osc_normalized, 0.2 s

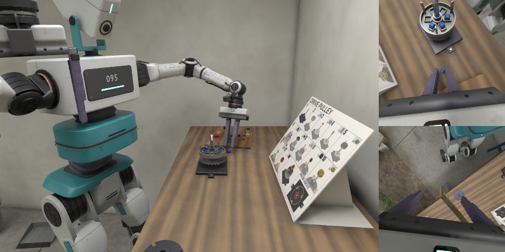R 320 -339 1160, -1 1 -100, 44 90 1, 128. L 413 394 862, -2 -37 -93, -100 3 0, 22. Camera 765 -570 1273, -48 83 -30, 87 49 -5

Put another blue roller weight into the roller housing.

[0.000, 0.000, 0.000, 0.000, 0.000, 0.000, -1.00, 0.001, -0.008, -0.006, 0.165, 0.023, 0.402, 0.66]
